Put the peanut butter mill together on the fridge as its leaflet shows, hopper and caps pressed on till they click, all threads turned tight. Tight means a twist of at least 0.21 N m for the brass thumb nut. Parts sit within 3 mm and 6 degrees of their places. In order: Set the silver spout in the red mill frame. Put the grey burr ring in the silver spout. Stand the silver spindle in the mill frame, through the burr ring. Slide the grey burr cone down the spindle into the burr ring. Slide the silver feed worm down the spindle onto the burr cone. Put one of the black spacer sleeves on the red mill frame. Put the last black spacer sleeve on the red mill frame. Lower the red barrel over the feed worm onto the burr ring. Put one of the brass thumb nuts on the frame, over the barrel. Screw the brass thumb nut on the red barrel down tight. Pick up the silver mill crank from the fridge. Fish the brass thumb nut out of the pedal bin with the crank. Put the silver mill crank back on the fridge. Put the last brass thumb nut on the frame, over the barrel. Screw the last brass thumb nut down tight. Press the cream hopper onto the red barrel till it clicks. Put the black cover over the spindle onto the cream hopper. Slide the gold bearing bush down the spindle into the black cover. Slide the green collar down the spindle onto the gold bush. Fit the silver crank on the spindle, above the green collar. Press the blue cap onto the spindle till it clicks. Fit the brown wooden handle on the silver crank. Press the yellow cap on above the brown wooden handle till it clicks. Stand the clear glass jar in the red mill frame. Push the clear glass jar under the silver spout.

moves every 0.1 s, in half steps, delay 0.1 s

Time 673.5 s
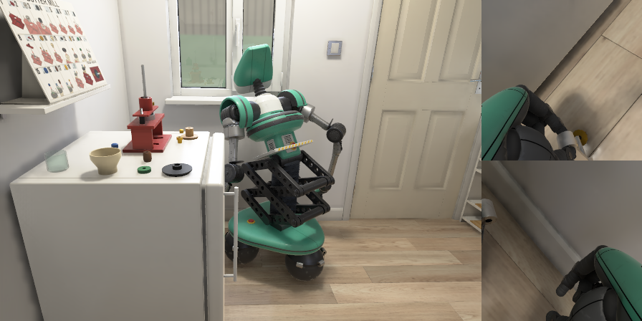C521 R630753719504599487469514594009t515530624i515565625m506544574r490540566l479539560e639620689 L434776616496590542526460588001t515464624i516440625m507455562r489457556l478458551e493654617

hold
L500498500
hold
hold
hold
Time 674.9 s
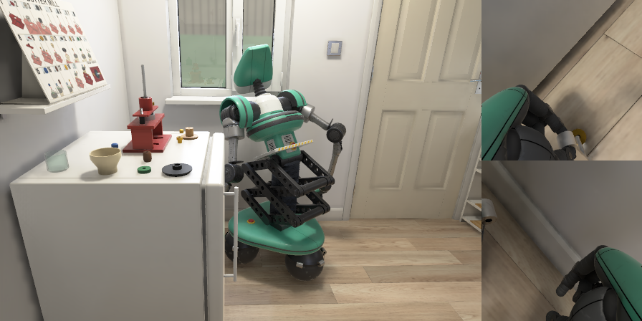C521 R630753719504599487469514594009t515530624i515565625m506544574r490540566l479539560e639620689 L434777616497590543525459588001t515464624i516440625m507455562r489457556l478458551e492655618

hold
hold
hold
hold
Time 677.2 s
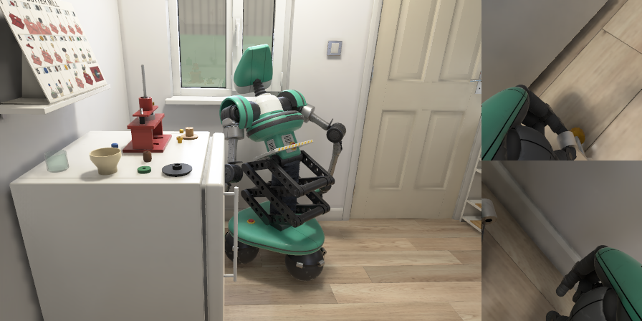C521 R630753719504599487469514594009t515530624i515565625m506544574r490540566l479539560e639620689 L435779619497590543525459588002t515465624i516441625m507455562r489457556l478458551e492656620

hold
hold
hold
L500502500
L500504503
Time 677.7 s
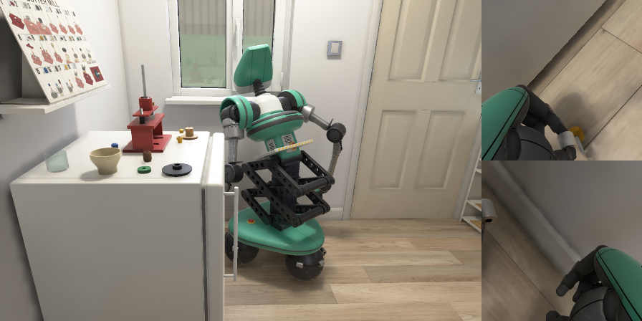C521 R630753719504599487469514594009t515530624i515565625m506544574r490540566l479539560e639620689 L435779620497590543525459588002t515465624i516441625m507455562r489457556l478458551e492656620

L501504504
L504504505
hold
hold
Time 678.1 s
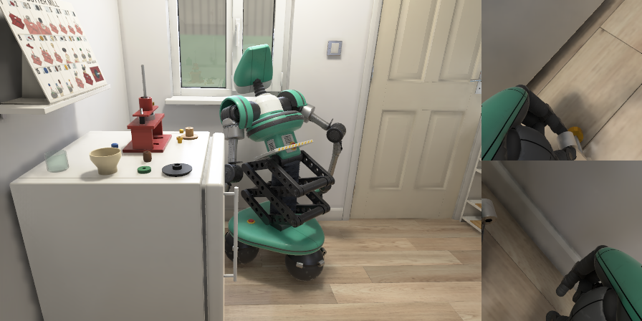C521 R630753719504599487469514594009t515530624i515565625m506544574r490540566l479539560e639620689 L436780620497590543526459588002t515465624i516441625m507455562r489457556l478458551e492656621

hold
hold
L499500498t501490497
L496502495
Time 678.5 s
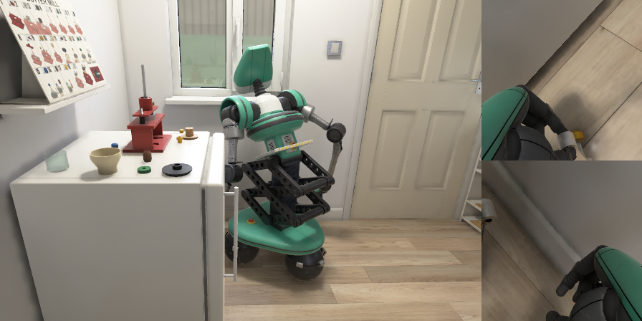C521 R630753719504599487469514594009t515530624i515565625m506544574r490540566l479539560e639620689 L436780620497590543526459588002t515465624i516441625m507455562r489457556l478458551e491656621

L498502494
L498504494
L498504494
L498504494
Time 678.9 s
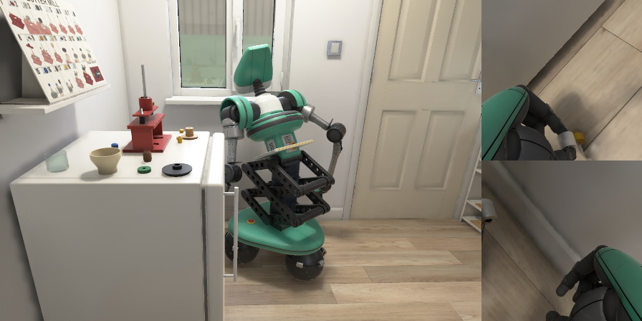C521 R630753719504599487469514594009t515530624i515565625m506544574r490540566l479539560e639620689 L435780619496590543526459588002t515465624i516441625m507455562r489457556l478458551e490656621

L498504494
L499504496
hold
L502502499499500498500
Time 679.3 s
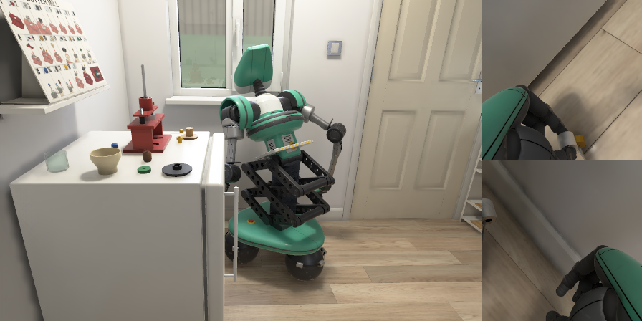C521 R630753719504599487469514594009t515530624i515565625m506544574r490540566l479539560e639620689 L434780618496590543526459588002t516465624i516441625m507455562r489457556l478458551e489656621

L502502499
hold
hold
L503500508493500501500
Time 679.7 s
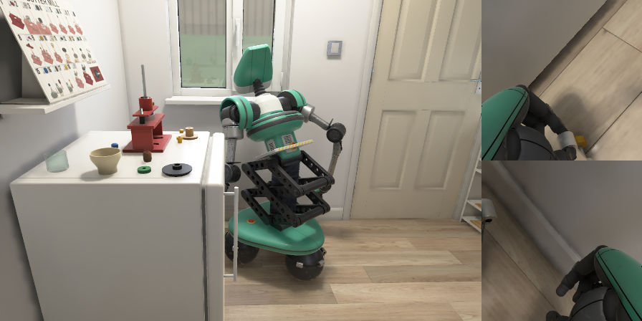C521 R630753719504599487469514594009t515530624i515565625m506544574r490540566l479539560e639620689 L435781618497590543525459588002t516465624i516441625m507455562r489457556l478458551e489656621

L504498515487500503500
L503498520484500502500
L502498519482500504500
L502500519481502502500
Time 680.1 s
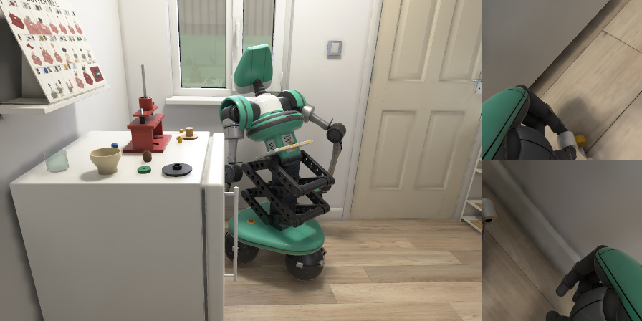C521 R630753719504599487469514594009t515530624i515565625m506544574r490540566l479539560e639620689 L435781620496594533526469591002t515465624i516441625m507455562r489457556l478458551e492658625

L501500520481502502500
L501500520478502502500
L501502520478500502500
L502502519478500502500
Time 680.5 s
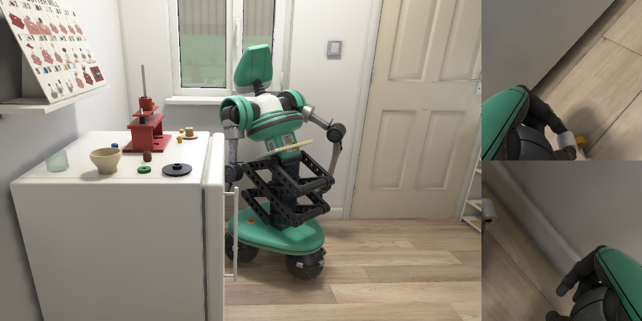C521 R630753719504599487469514594009t515530624i515565625m506544574r490540566l479539560e639620689 L436781624495598520528482594002t515465624i516441625m507455562r489457556l478458551e492660631

L502502519480500501500
L502502519480500501500
L501504520480500501500
L502504516481500502500
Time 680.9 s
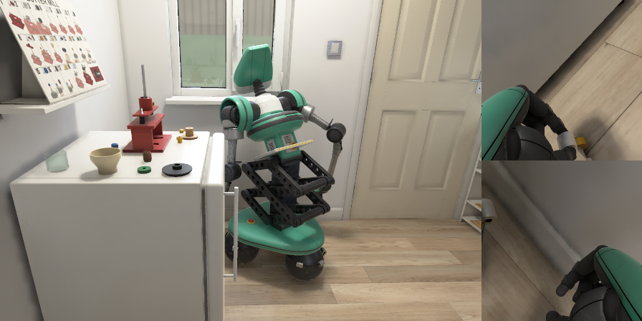C521 R630753719504599487469514594009t515530624i515565625m506544574r490540566l479539560e639620689 L436782627494600506528496596002t515465624i516441625m507455562r489457556l478458551e489661638

L502500512482500504500
L503494508485500504500
L501488507487500506500
L501482504488500504500
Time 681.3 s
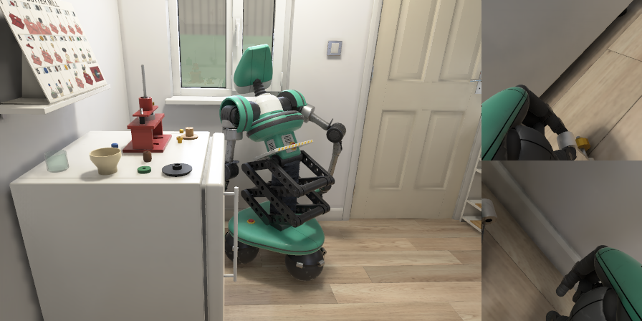C521 R630753719504599487469514594009t515530624i515565625m506544574r490540566l479539560e639620689 L436781629491600495528507596002t515465624i516441625m507455562r489457556l478458551e486661642

L498478501490500503500
L500480497491500502500
L502486496494500502500
L502492499
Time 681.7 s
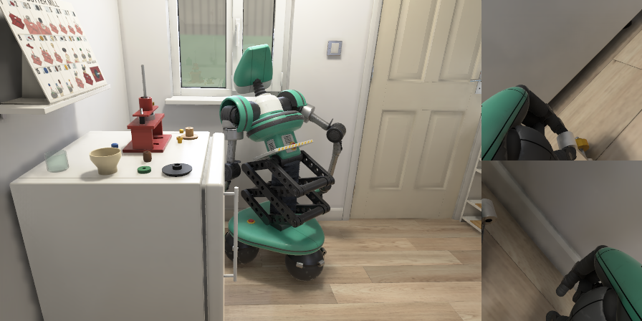C521 R630753719504599487469514594009t515530624i515565625m506544574r490540566l479539560e639620689 L436777628489599489528513595002t515465624i516441625m507455562r489457556l478458551e489661641

L500496500
hold
hold
hold
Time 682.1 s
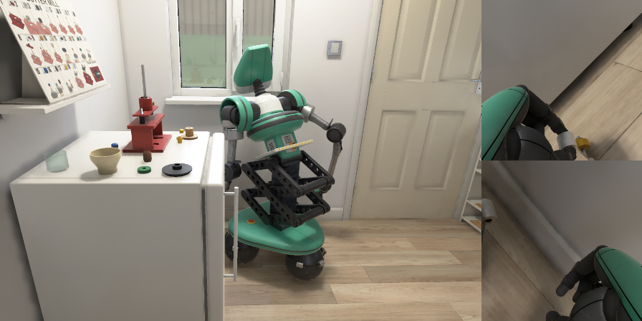C521 R630753719504599487469514594009t515530624i515565625m506544574r490540566l479539560e639620689 L436777628489599489528513595002t515465624i516441625m507455562r489457556l478458551e490661641

hold
hold
L489486483497508500500
L481474469493518501500
L478462459490526500500
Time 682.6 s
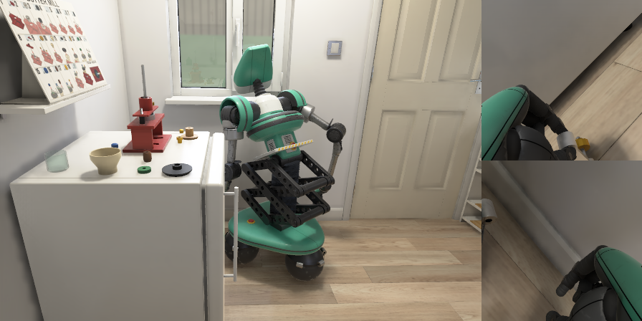C521 R630753719504599487469514594009t515530624i515565625m506544574r490540566l479539560e639620689 L435775626489599488531515594002t515465624i516441625m507455562r489457556l478458551e492661638

L481460464491528502500e525486435
L484454467491528502500e522480424
L490452475491530502500e517474422
L499450483491530502500e519470424
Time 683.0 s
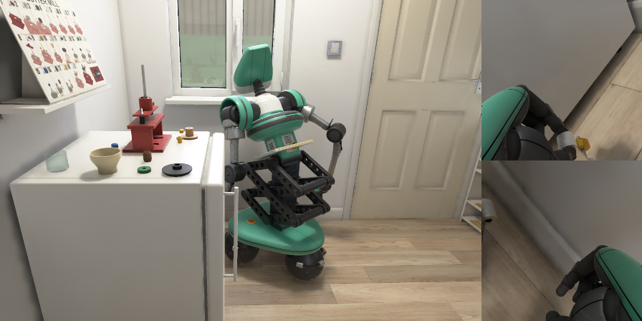C521 R630753719504599487469514594009t515530624i515565625m506544574r490540566l479539560e639620689 L431767619486598484548521585002t515465624i516441625m507455562r489457556l478458551e496657624

L506450488490530503500e521468430
L512450493491530505500
L515446496491530505500
L516444500492530503500
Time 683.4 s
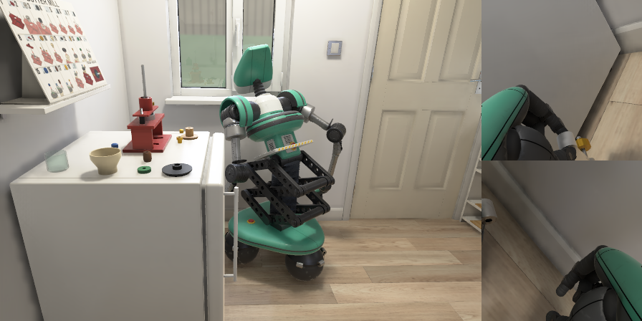C521 R630753719504599487469514594009t515530624i515565625m506544574r490540566l479539560e639620689 L432757617480596482564527572002t515465624i516441625m507455562r489457556l478458551e501651611

L518444504494528505500t502490498i502511496
L522444505492528506500e533460458
L525444506492528506500e533460461
L525446506492528506500
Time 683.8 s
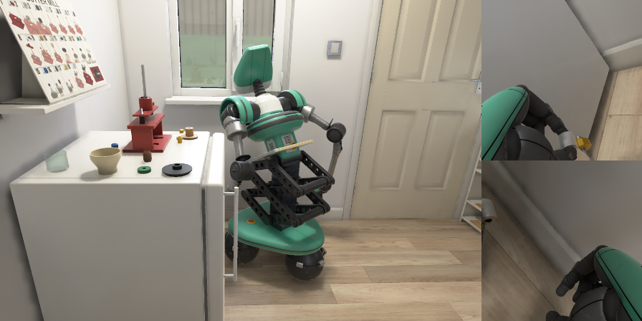C521 R630753719504599487469514594009t515530624i515565625m506544574r490540566l479539560e639620689 L435745618474595481576532556002t516465625i516441625m507455562r489457556l478458551e508642602

L523452507495526507500
L515468506497516505500
hold
hold
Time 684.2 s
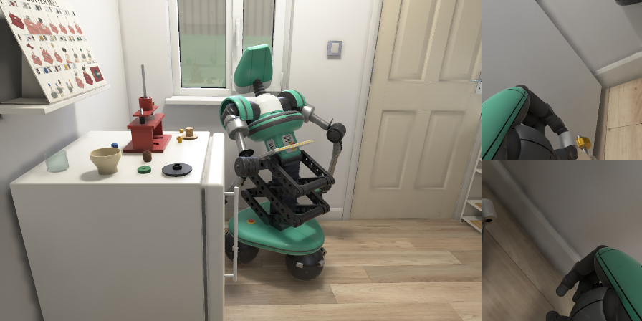C521 R630753719504599487469514594009t515530624i515565625m506544574r490540566l479539560e639620689 L439737619468593482582537543002t516465625i516441625m507455562r489457556l478458551e510637597

hold
hold
hold
hold
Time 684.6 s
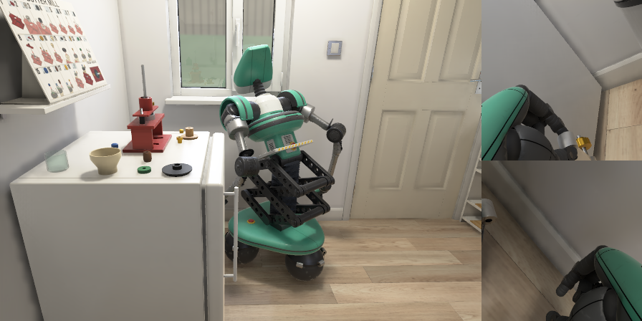C521 R630753719504599487469514594009t515530624i515565625m506544574r490540566l479539560e639620689 L439737619468593482582537543002t516465625i516441625m507455562r489457556l478458551e510637597

L499500498
hold
L499498498
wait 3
B499498500
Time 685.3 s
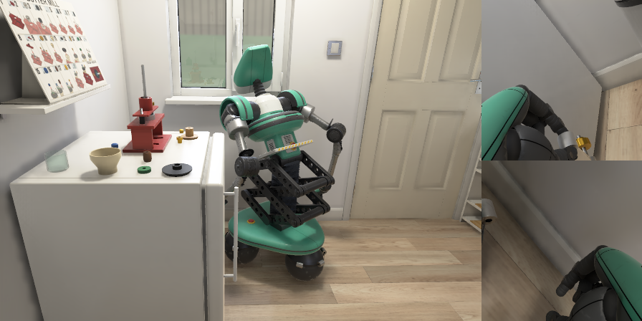C521 R630753719504599487469514594009t515530624i515565625m506544574r490540566l479539560e639620689 L439737619468593482582537543002t516465625i516441625m507455562r489457556l478458551e510637597

B495494500
L500498500 B489486500
B483478500
B478471500
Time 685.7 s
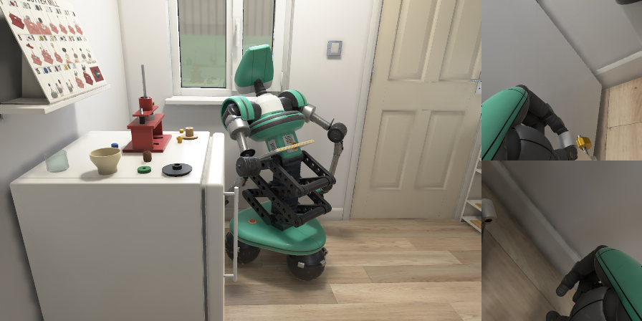C521 R637753719505599487469514594009t515530624i515565625m506544574r490540566l479539560e645620689 L445737619468593482582537543002t516465625i516441625m507455562r489457556l478458551e516637597

B474466501
B470461501
B467457501
B465454501
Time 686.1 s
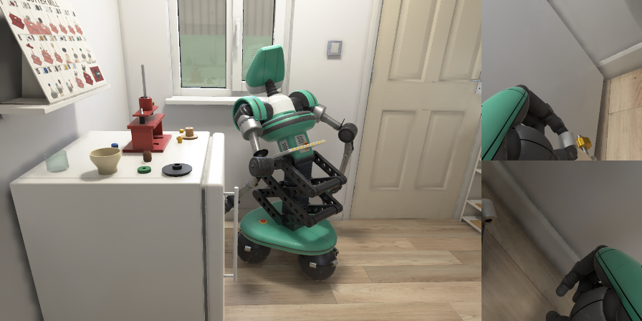C521 R655753719504599487469514594009t515530624i515565625m506544574r490540566l479539560e664620690 L464737619468593482582537543002t516465625i516441625m507455562r489457556l478458551e536637597

B465452501
B465453501
B466455501
B468458501
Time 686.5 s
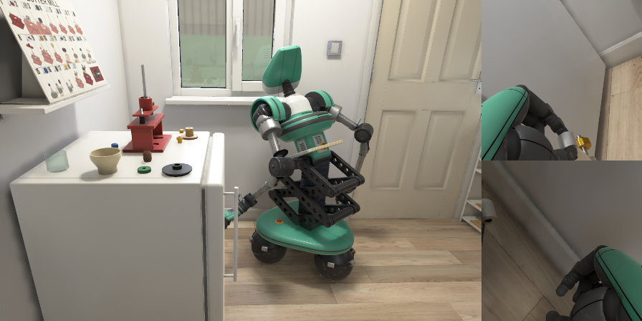C521 R676753720504599487468514594009t515530624i515565625m506544574r490540566l479539560e687620691 L485737619468593482582537544002t516465625i516441625m507455562r489457556l478458551e559637598

B471461501
Lt500489496i501510496 B475467501
B480473500
B485481500
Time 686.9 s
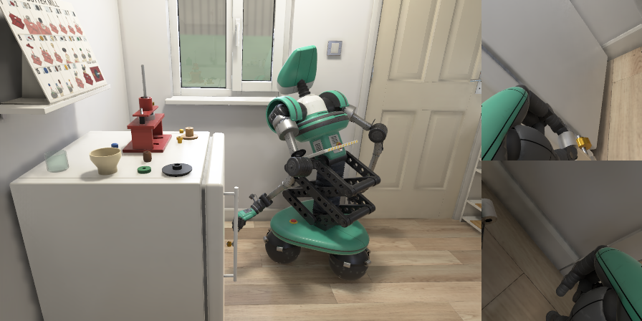C521 R694753721504599487468514594009t515530624i515565625m506544574r490540566l479539560e704620692 L503737619468593482582537544002t516465624i516441625m507455562r489457556l478458551e576637598

B491488500
B496496503
B498502511
B495507525
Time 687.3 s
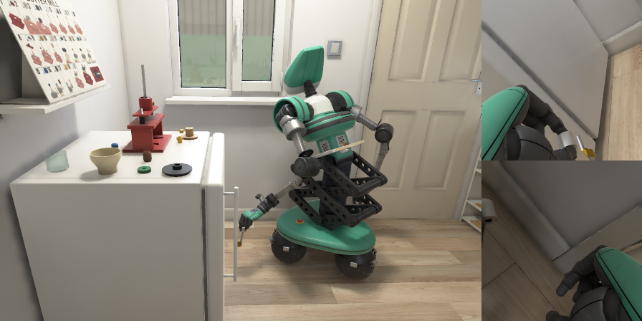C521 R699753721504599487468514594009t515530624i515565625m506544574r490540566l479539560e708620692 L509737619468593481582537544002t516465624i516441625m507455562r489457556l478458551e581637597

B492510540
B489513554
B487515565
B485517574
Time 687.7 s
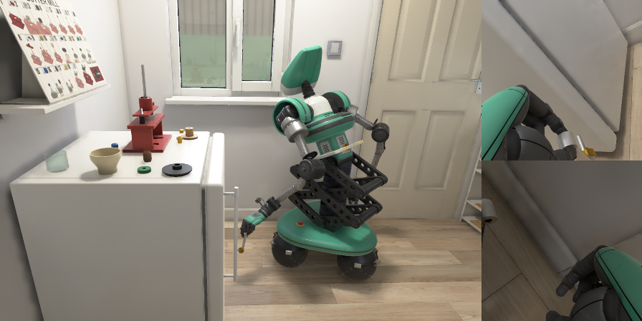C521 R688753724506599487455514588009t515530624i515565625m506544574r490540566l479539560e701620696 L514737596471593477574537556002t516465624i516441625m507455562r489457556l478458551e588637585

B485518578
B485519579
B485518576
B485516571
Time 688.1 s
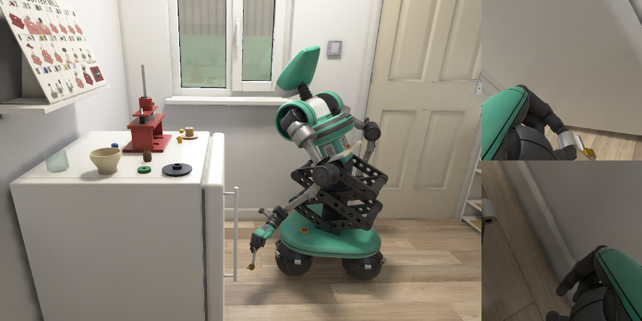C521 R672753726509599489439514578009t515530624i515565625m506544574r490540566l479539560e688620702 L526737567476593472563537569002t516465624i516441625m507455562r489457556l478458551e602637568

B487514562
B490512550
B494509535
B497505519
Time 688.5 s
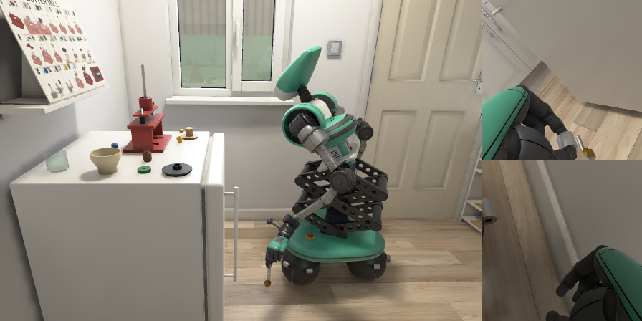C521 R659753725510599491427514567009t515530624i515565625m506544574r490540566l479539560e680620703 L540737544481593469551537578002t516465624i516441625m507455562r489457556l478458551e614637559

B498503507
B498508503
B497516506
B495525509
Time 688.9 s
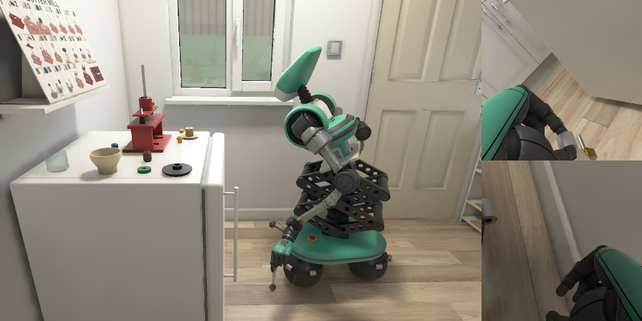C521 R656753723510599490425514565009t515530624i515565625m506544574r490540566l479539560e678620701 L543737539481593468549537579002t516465624i516441625m507455562r489457556l478458551e615637555

B493533513
B491540515
B489547518
B488552520
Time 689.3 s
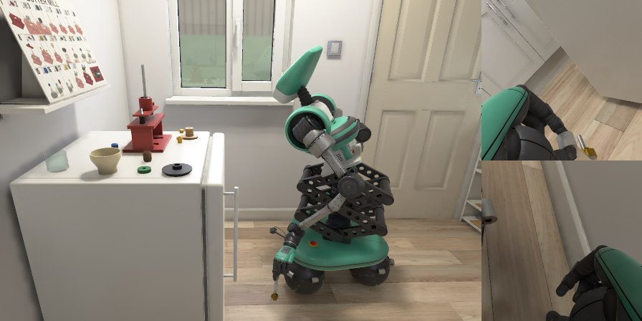C521 R651753710511599491423514562009t515530624i515565625m506544574r490540566l479539560e673620687 L544737522483593467546537581002t516465624i516441625m507455562r489457556l478458551e616637540

B487557523
B486560524
B485562525
B485563525
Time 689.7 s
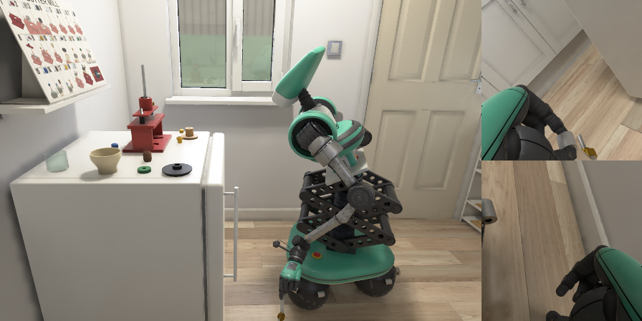C521 R643753688511599492419514557009t515530624i515565625m506544574r490540566l479539560e666620666 L548737493485593466540537584002t516465624i516441625m507455562r489457556l478458551e619637515

B486563525
B486562525
B487559524
B487554522
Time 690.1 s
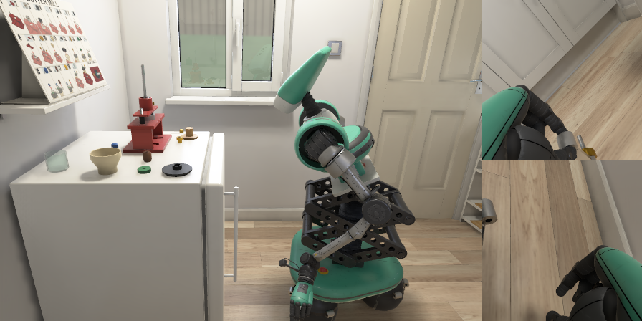C521 R635753660512599493415514551009t515530624i515565625m506544574r490540566l479539560e660620644 L555737459488593465534537587002t516465624i516441625m507455562r489457556l478458551e624637489

B489549519
B490543517
B492537514
B494529512
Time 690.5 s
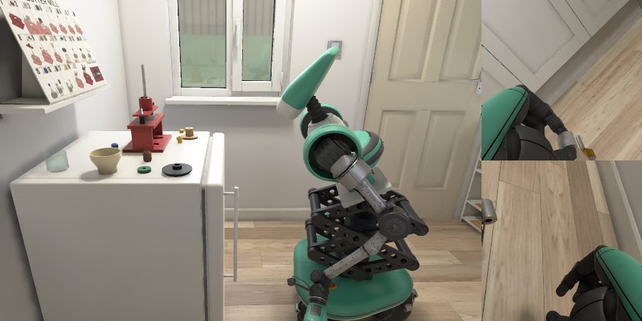C521 R631753644512599494413514547009t515530624i515565625m506544574r490540566l479539560e657620627 L561737440489593465530537588002t516465624i516441625m507455562r489457556l478458551e628637471

B496521508
B497512505
hold
hold
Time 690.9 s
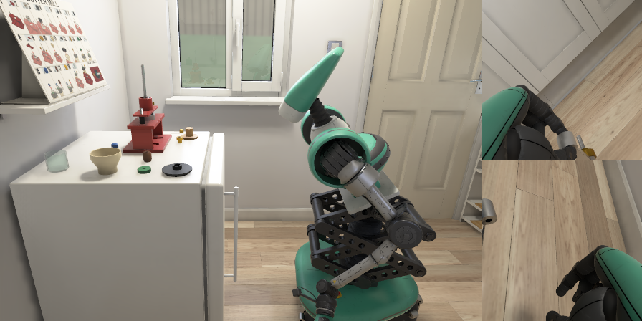C521 R630753636512599494412514545009t515530624i515565625m506544574r490540566l479539560e656620621 L564737430490593465528537589002t516465624i516441625m507455562r489457556l478458551e630637465

hold
hold
hold
hold
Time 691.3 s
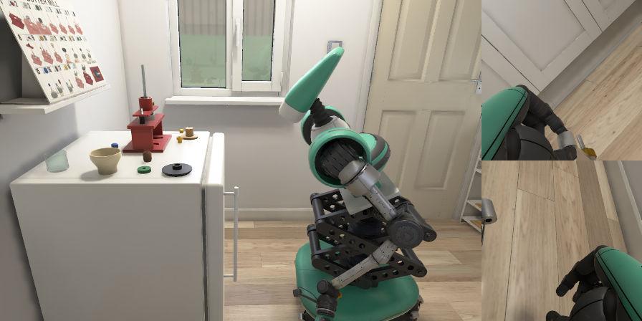C521 R630753636512599494412514545009t515530624i515565625m506544574r490540566l479539560e656620622 L564737431490593465528537589002t516465624i516441625m507455562r489457556l478458551e630637465

hold
R497494500e503496498 L497492500e504496512
R494482499501500502500e507486492 L496478501500500503500e510488528
R493466501500500503500e511472488 L494462502e511476537
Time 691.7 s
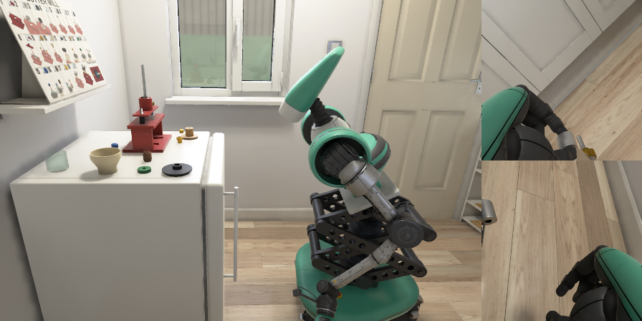C521 R629751636512599494412514545009t515530624i515565625m506544574r490540566l479539560e657619621 L563735431489593465528537589002t516465624i516441625m507455562r489457556l478458551e631636468

R496454501e516460488 L496450501e513466538
R497442502e521450488 L496440501e515458534
R498440501500500500500e521448488 L500440500500500500500e515456529
R500446500e518452491 L502446499e510458523
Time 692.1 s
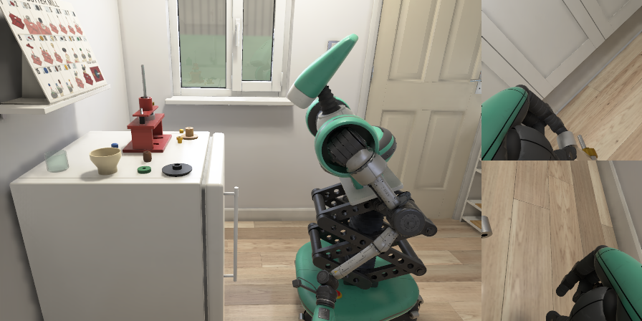C521 R628740637511599494412513545009t515530624i515565625m506544574r490540566l479539560e661609619 L562724431488593465527537589002t516465624i516441625m507455562r489457556l478458551e634628474

R502456499e514460492 L500454500e505460519
R502458499e512460493 L500456500e502460516
R500452500e514458492 L500452500e504458515
R503452500e515456493 L503454500e504458515
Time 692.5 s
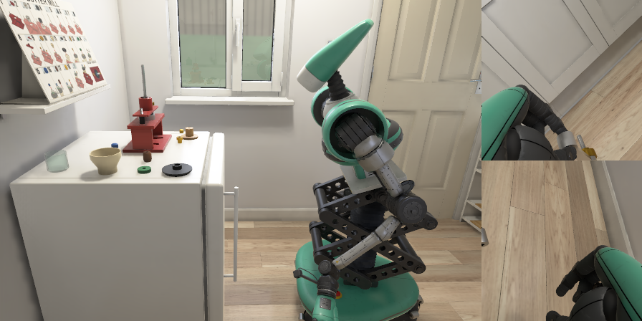C521 R628731637511599494411512545009t515530624i515565625m506544574r490540566l479539560e664601617 L562715431488593465527537589002t516465624i516441625m507455562r489457556l478458551e635620478

R503456500e511460494 L502456499e503460513
R503460500e511462494 L503458500e502460512
R502458499e511460494 L501456502e503460513
R504456499e511460494 L504458499499500498500e501460514
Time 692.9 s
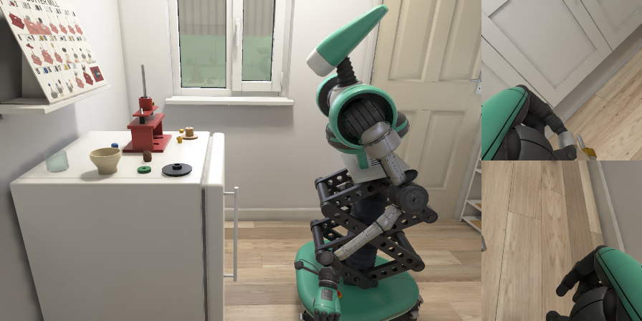C521 R628722637511599494411512545009t515530624i515565625m506544574r490540566l479539560e666592616 L563706431488593465528537589002t516465624i516441625m507455562r489457556l478458551e635612480

R506460501500500497500e509462495 L504462499e497462512
R507470499e502470496 L504472499e493464511
R506486498 L504486499500500497500e493480511
hold
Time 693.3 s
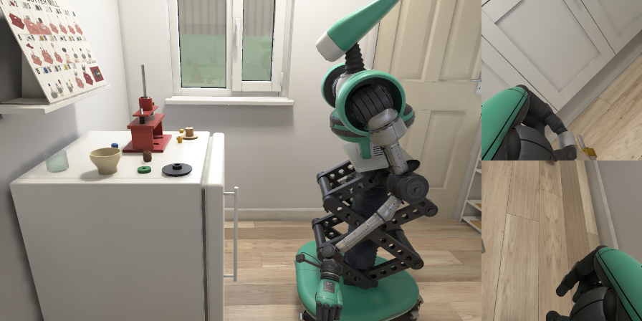C521 R630717636512599494412513545009t515530624i515565625m506544574r490540566l479539560e667586615 L564701430490593465528537589002t516465624i516441625m507455562r489457556l478458551e634605483

hold
R498496501
Lt499489497
L501498502
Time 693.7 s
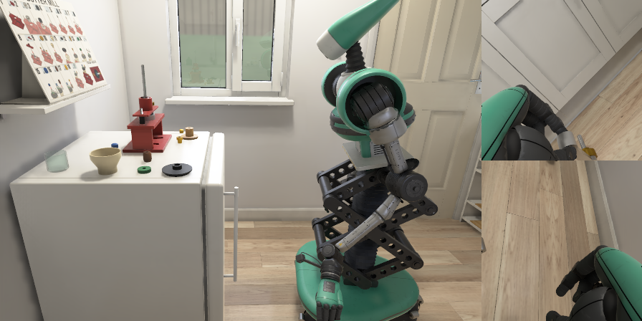C521 R630716636512599494412514545009t515530624i515565625m506544574r490540566l479539560e667586615 L564701431490593465528537589002t516465624i516441625m507455562r489457556l478458551e634606483

hold
hold
hold
hold
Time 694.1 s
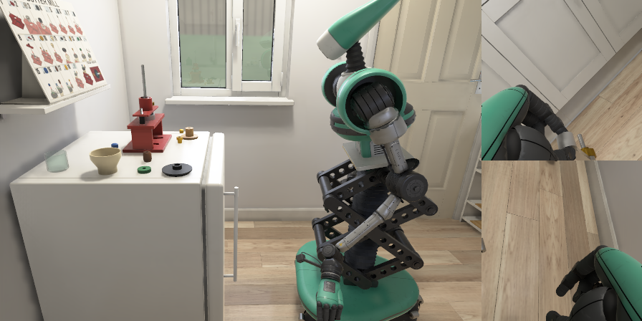C521 R630716636512599494412514545009t515530624i515565625m506544574r490540566l479539560e667586615 L564701431490593465528537589002t514465624i516441625m507455562r489457556l478458551e634606483

R474470500493496491500t500492500i500506500 L470470488500508500500e505494465
R448442498487492480500i500507500 L441444478500514497500e506486424
R426418500483488475500 L422424470499520496500e502478399
R425414498480486475500 L424424471501522494500t502489496i502510497e496478414
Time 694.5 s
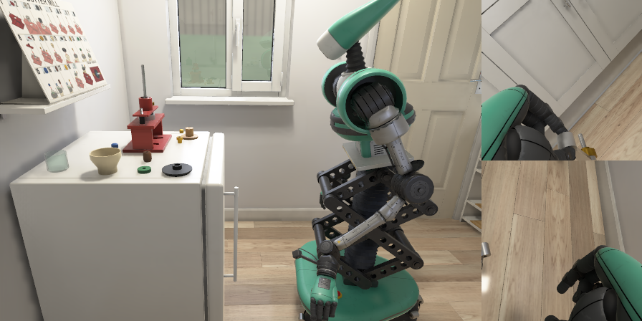C521 R620705636525596486412528538020t515522624i515571625m506544574r490540566l479539560e670581618 L552690426488593465538536585002t514465624i516441625m507455562r489457556l478458551e635603471

R422410498477484475500 L424420471501522494500e494484444
R422412495477484475500 L421418471501522494500e492490458
R422410495477484477500 L421416471499524496500e487488452
R422410498475484479500 L422416470499524496500e483482440
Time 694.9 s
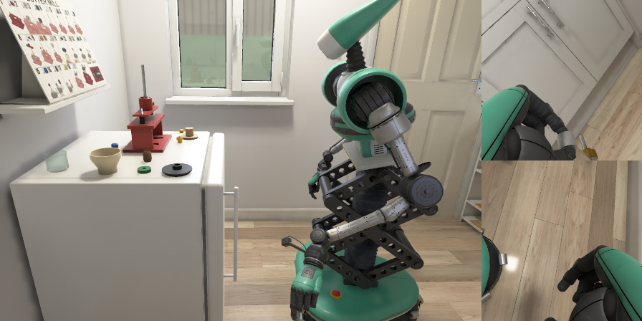C521 R608689635540589478414545525021t515522624i515572625m506544574r490540566l479539560e666574635 L539676422487594467550534579001t515464624i516440625m507455562r489457556l478458551e633601460

R423408497475484479500 L426414472498524494500e478476433
R426410497474484480500 L428412473498526494500e475472430
R426408497474482483500 L429410475498528494500e473466427
R426406500473482486500 L430410473499528496500e470458427
